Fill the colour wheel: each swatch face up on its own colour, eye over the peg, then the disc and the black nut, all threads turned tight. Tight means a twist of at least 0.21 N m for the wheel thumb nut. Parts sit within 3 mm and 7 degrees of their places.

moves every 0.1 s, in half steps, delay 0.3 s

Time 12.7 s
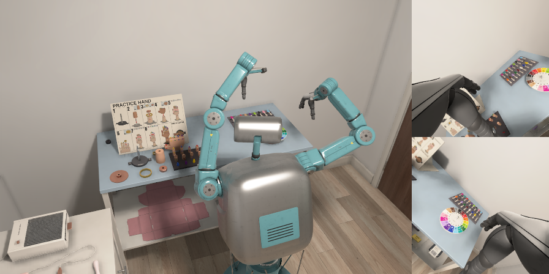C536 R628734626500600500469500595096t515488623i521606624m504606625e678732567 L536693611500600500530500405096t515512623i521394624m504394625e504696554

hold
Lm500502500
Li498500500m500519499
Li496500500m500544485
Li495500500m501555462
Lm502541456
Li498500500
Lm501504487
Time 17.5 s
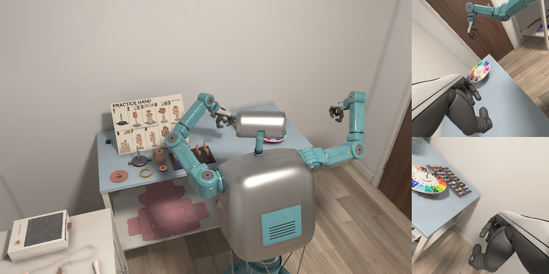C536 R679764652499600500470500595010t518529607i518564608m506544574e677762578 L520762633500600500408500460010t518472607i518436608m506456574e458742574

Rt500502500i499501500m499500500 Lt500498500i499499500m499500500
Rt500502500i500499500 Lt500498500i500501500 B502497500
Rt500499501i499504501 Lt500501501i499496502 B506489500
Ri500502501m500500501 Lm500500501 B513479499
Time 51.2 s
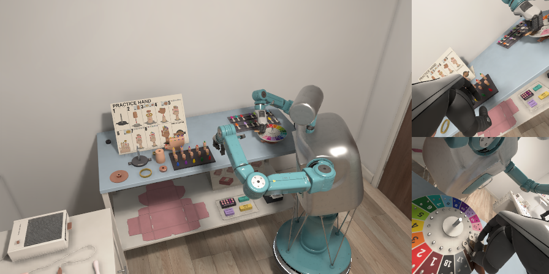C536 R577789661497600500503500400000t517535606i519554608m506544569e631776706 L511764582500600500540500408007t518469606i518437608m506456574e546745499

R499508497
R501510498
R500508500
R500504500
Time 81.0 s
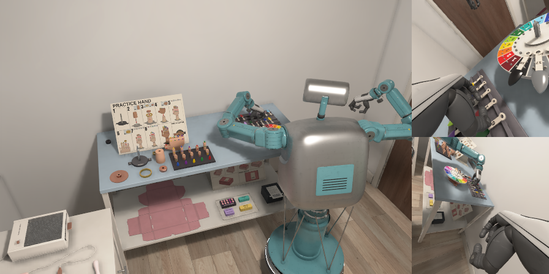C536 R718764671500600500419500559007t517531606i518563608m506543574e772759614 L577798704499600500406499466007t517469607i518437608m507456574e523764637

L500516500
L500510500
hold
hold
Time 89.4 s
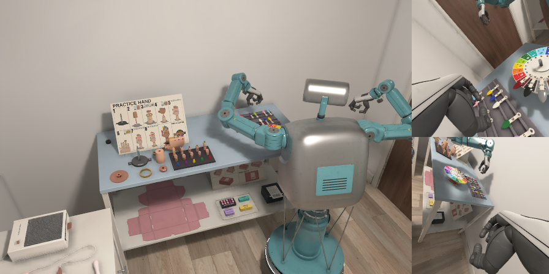C536 R718764671500600500419500559007t517531606i518563608m506543574e772759614 L569770707501600500406501466007t518470606i518437608m507457574e525751641

L476588526
L489566512501498503500
L495538504
L500516500
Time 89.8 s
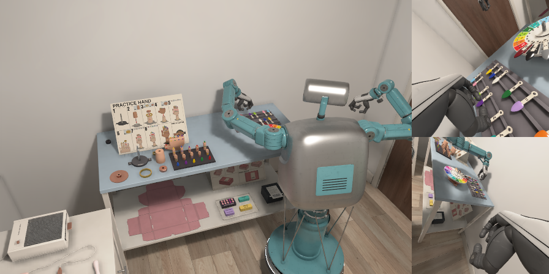C536 R718764672500600500419500559007t517531606i518563608m506543574e772759614 L557788720500600499406500466007t518470606i518437608m507457574e531756647

hold
hold
hold
hold
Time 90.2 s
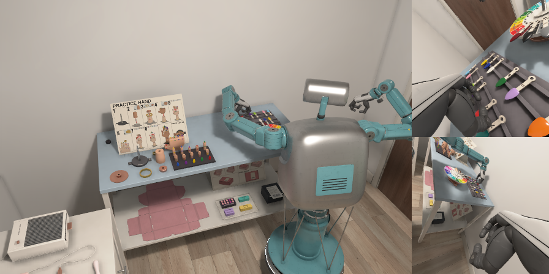C536 R718764671500600500419500559007t517531606i518563608m506543574e772759614 L556798721499600499406499465007t518470606i518437608m507457574e532760647

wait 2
L500510500501498498500
L501520498501496498500
L501522498501496498500e491506491
L500518500
L500510500
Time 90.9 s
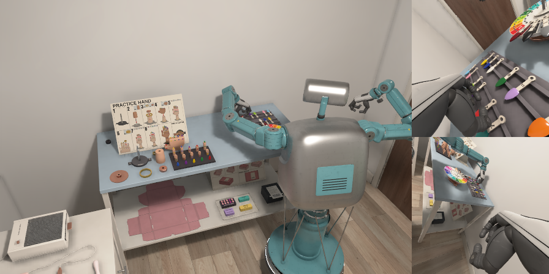C536 R718764671500600500419500559007t517531606i518563608m506543574e772759614 L556799721500600500406500465007t518470606i518437608m507457574e532760646

hold
hold
hold
Lt500495500i500505500
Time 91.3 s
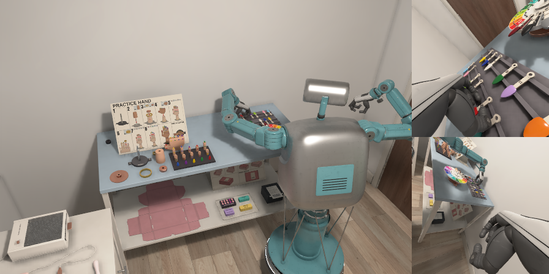C536 R718764671500600500419500559007t517531606i518563608m506543574e772759614 L556802721500600500407500463007t518470606i518437608m507457574e531762645

hold
Li501506500
Lt500498500i501506500
Li501506500
Lt500499500i500506499
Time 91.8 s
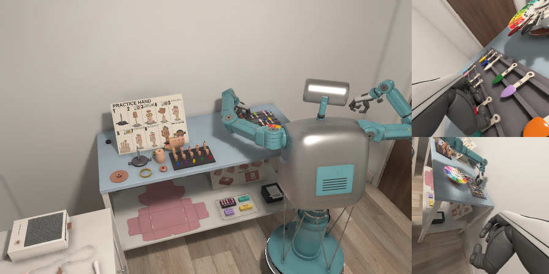C536 R718764671500600500419500559007t517531606i518563608m506543574e772759614 L556802721500600500407500463001t518466606i518441608m507457574e530762645

Lt500502499i500501499
Lt500499498i500502498m500500498
L500492500m500500497
L500476500m500500497
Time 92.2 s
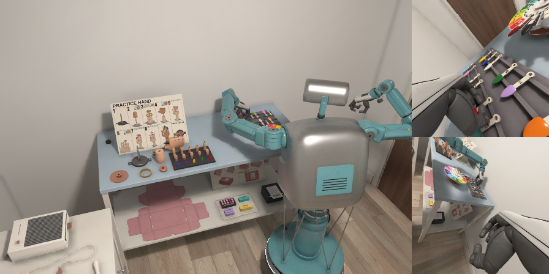C536 R718764671500600500419500559007t517531606i518563608m506543574e772759614 L556802721500600500407500463000t517465607i519446609m507457574e530762645

L504448497m500500497
L511418488m500500497
L525400473
L543398455
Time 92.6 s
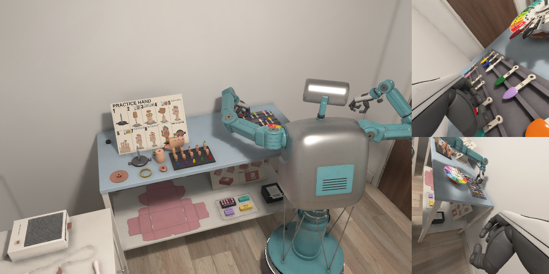C536 R718764671500600500419500559007t517531606i518563608m506543574e772759614 L556799721500600500407500463000t517465606i519446608m507457572e530761645

L555406441
L561412433e473470475
L557430437
L545450451498500499500
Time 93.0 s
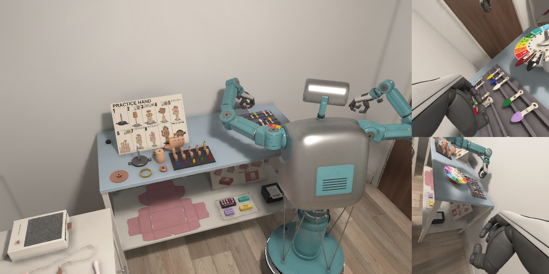C536 R718764671500600500419500559007t517531606i518563608m506543574e772759614 L563778714500600501407500463000t517465606i519446608m507457569e527754643

L528472472
L513488488
hold
hold
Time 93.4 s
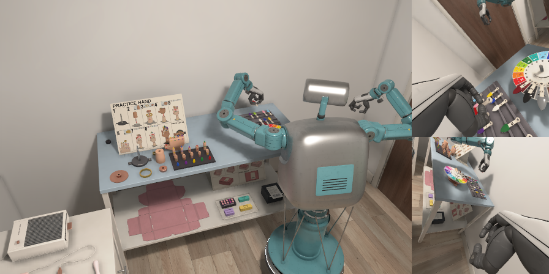C536 R718764671500600500419500559007t517531606i518563608m506543574e772759614 L573765702500600501407500463000t517465606i519446608m507457569e523749639

hold
L514506487500504500500
L532516469500508500500
L552528446502516501500
L569538427502526501500
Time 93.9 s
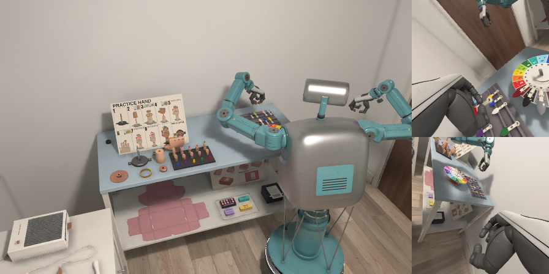C536 R718764671500600500419500559007t517531606i518563608m506543574e772759614 L574764701500600500407500463000t517465606i519446608m507457569e523749639

L577548420503534499500
L572558425503538499500
L550572447503534499500e500534496
L528578472503526499500e499532493
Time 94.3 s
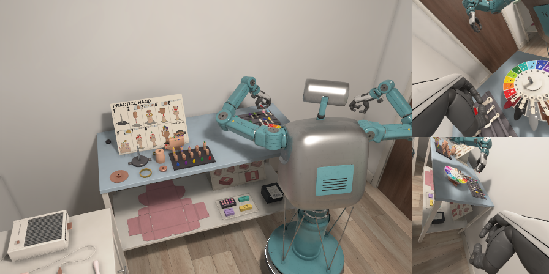C536 R718764671500600500419500559007t517531606i518563608m506543574e772759614 L584770691499600502403500474000t517465606i519446608m507457569e521753637

L511562488501514498500
L505536496
L500516500
hold
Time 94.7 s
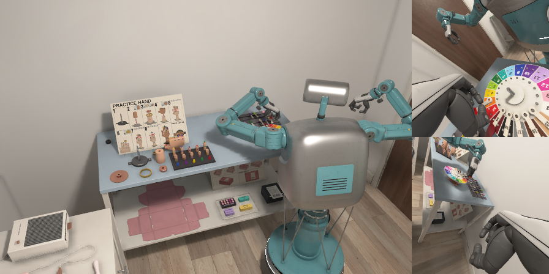C536 R718764671500600500419500559007t517531606i518563608m506543574e772759614 L595784679500600504400500497000t517465606i519446608m507457569e521760636

hold
hold
hold
hold
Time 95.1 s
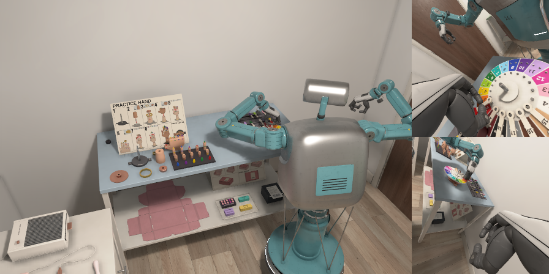C536 R718764671500600500419500559007t517531606i518563608m506543574e772759614 L596789679501600504400501499000t517465606i519446608m507457569e521762635

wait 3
L496502503501500503500
L494504504501502503500
L495504502
L497506501
L499506502
L502508501
L502510501
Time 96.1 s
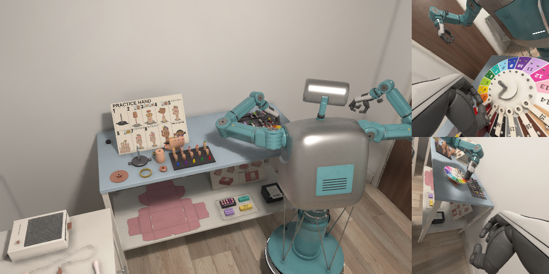C536 R718764671500600500419500559007t517531606i518563608m506543574e772759614 L595789679499600505400499500000t517465606i519446608m507457569e521762635

L502510501
hold
L500502500
hold
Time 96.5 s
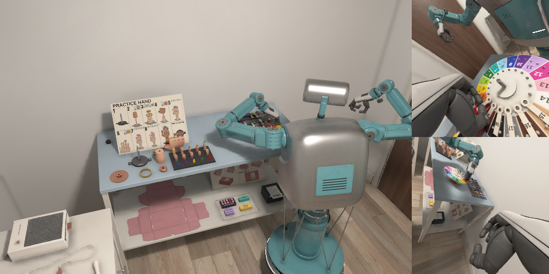C536 R718764671500600500419500559007t517531606i518563608m506543574e772759614 L595791679500600504400500500000t517465606i519446608m507457569e521763635

hold
L500500500t500499500i500501499
L500498500t501500500i500501500
Lt500501500i500499500
L500496500t500502500i500498500
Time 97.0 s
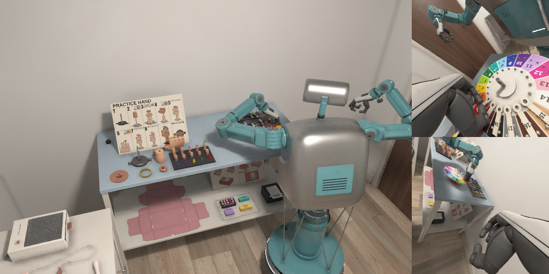C536 R718764671500600500419500559007t517531606i518563608m506543574e772759614 L595792679500600505400500500000t518465606i519446608m507457569e521763635

L500496500t500503500i500497500
L500496500t500506501i499492500m500500502
Lt500503500
L500494500t500501500m500500504
